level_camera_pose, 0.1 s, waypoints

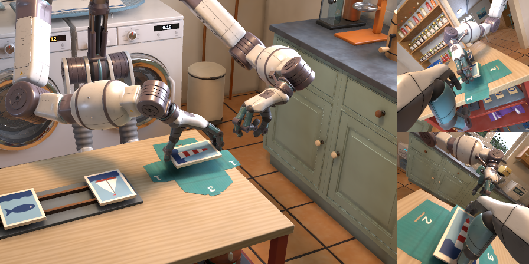R 16 887 1528, 9 100 4, 91 -10 39, 119, tips 21 -25 145, 30 138 149, 6 138 150. L 190 857 1590, -22 96 -16, 76 27 59, 35, tips 23 -20 140, 23 -96 141, 8 -54 93. Base. Camera 937, 2 47 88, 100 -4 0
R504722632509600504591490539119t500500500i500500500m500500500 L547714647478596484576527559035t500500500i500500500m500500500 B500500500

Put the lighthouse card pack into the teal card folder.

R504728633502600502592497540119t499504501i500490503m501494502 L547714647478596484575527560035m500500501
